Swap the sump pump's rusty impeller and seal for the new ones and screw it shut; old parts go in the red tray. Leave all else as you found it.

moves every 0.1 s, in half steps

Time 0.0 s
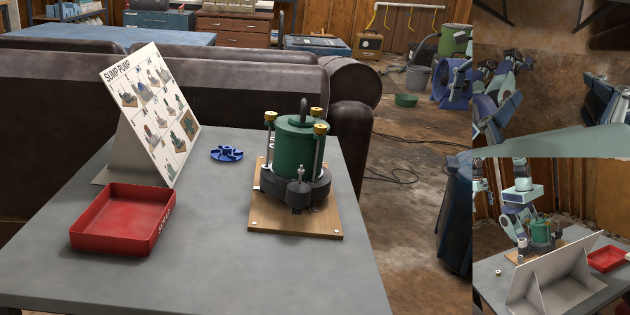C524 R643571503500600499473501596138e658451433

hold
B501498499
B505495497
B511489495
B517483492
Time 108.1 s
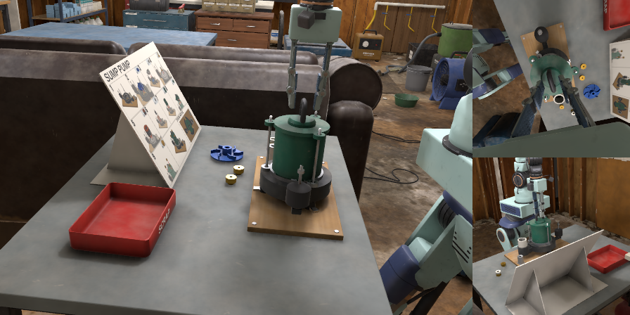C524 R537561476500600500400500509038e604444443

hold
R500500500500500500462
hold
hold
hold
hold
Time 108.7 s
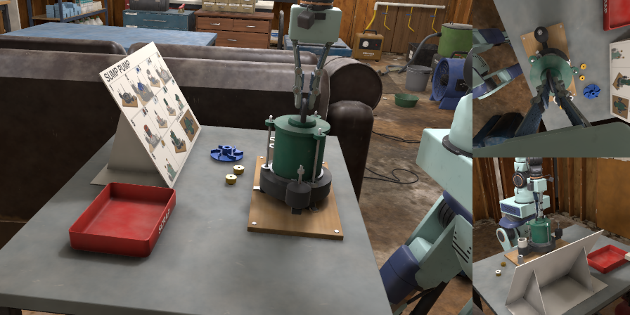C524 R537561476500600500400500509011e604444443

hold
hold
hold
hold
hold
R500472500
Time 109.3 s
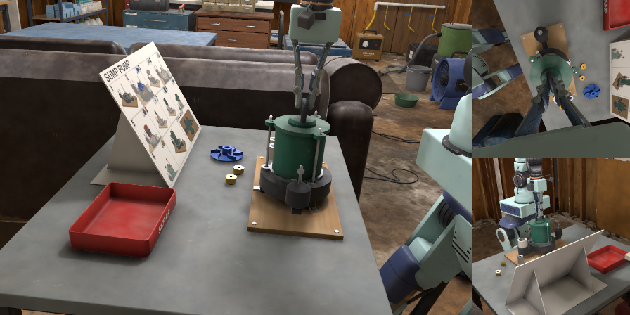C524 R538561476500600500400500509011e604444443

R500446497
R499428490
R500426479
R496446455
R496472430
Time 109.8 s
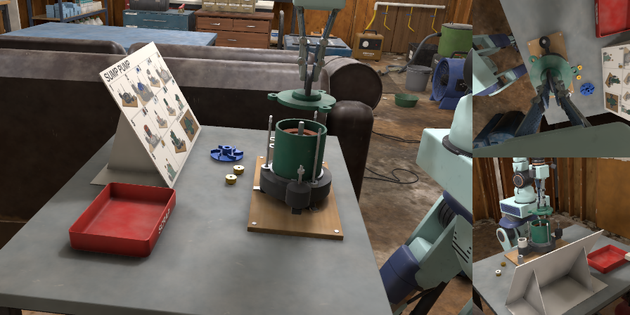C524 R537544469500600500400500509011e615443445

R493500409
R492520399
R494528392
R495528391
R494524392497500500500
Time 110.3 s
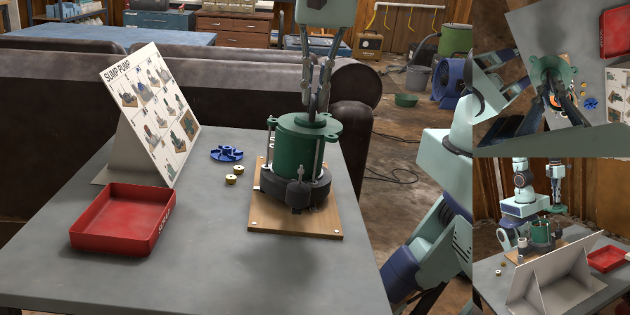C524 R536550441500600501400500509011e616443444

R494528392
R494536395
R493546401
R495562415
R496578430
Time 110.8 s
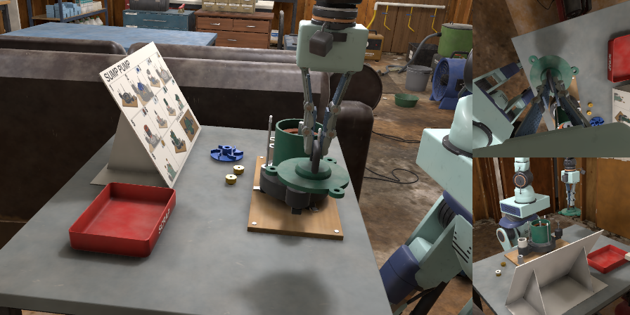C524 R535564415500600501400500509011e605444436

R497592452
R497602473
R498608489e427526447
R499606499
R500596503
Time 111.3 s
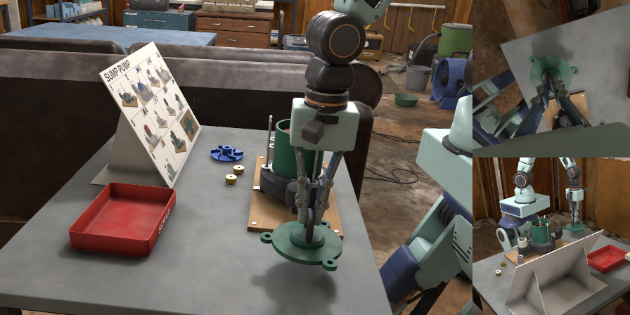C524 R534592410501600500400501509011e586450423

R500584506
R498558504
R500532503
R500514503
R500510503500500500527
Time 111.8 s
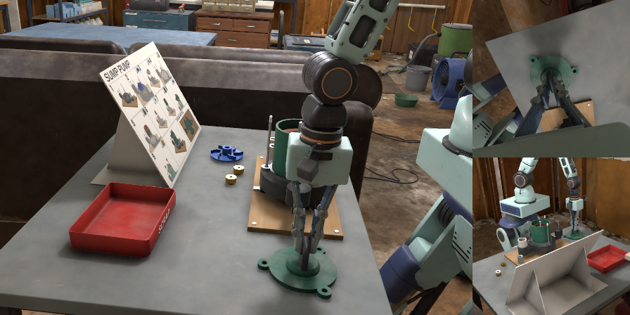C524 R534604410500600500400500509011e574456418

hold
hold
hold
hold
hold
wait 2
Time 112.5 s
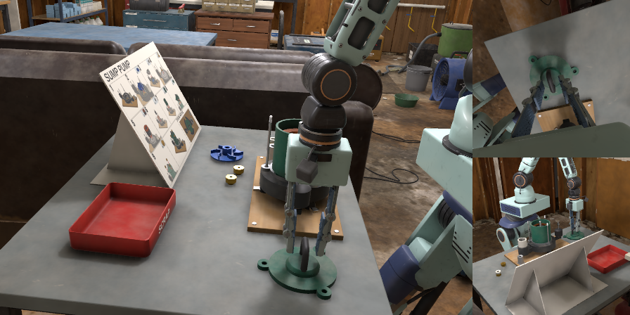C524 R534604410500600500400500509038e574456418

R500472500
R501442501
R502420509
R502410517500502500540
R502412538500512500540
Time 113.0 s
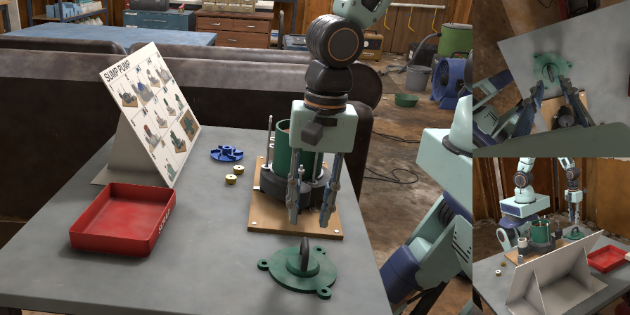C524 R534588412500600500400500510038e587449425

R504424558501526499540
R505440577501554499540
R504456588500578500540
R506466595499580499540
R505468601500574497540
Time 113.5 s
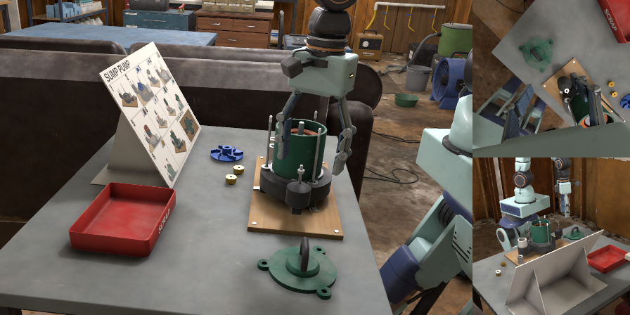C524 R535573432500600499418500558098e601444436

R505468604501570499538
R505470604503570500500
R505470604501570499500
R505470601501570499500
R503474592501572499500
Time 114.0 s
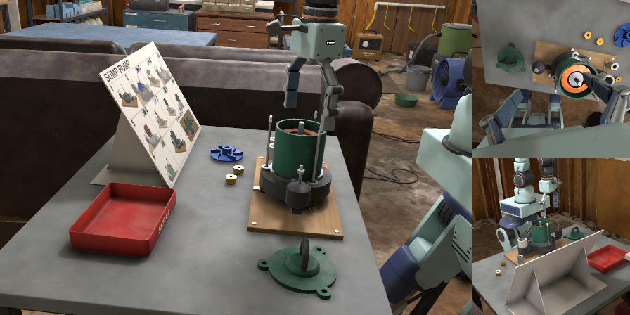C524 R536564460500600499472501596136e606443442

R505482582503570500500
R504502564503548500500
R503520548503522500500
R500534527501506499500
R499536511
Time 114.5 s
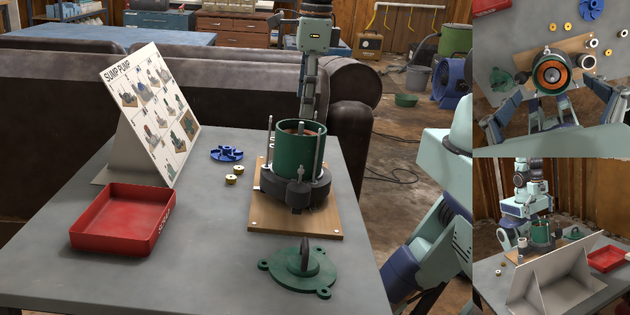C524 R537566476500600500509500600136e599444442

R500522503
R500506503
hold
R500500500
hold
hold
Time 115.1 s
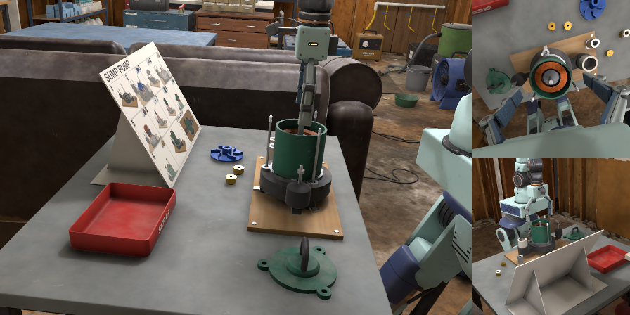C524 R537569476500600500509500600136e597445442

hold
hold
R500520500e481504491
R501540499
R500548497
R501542499
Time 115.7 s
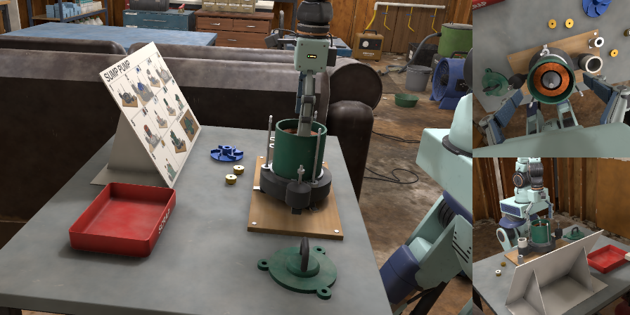C524 R537576476501600500509500600136e591446440

R500526500
R500514500
hold
hold
hold
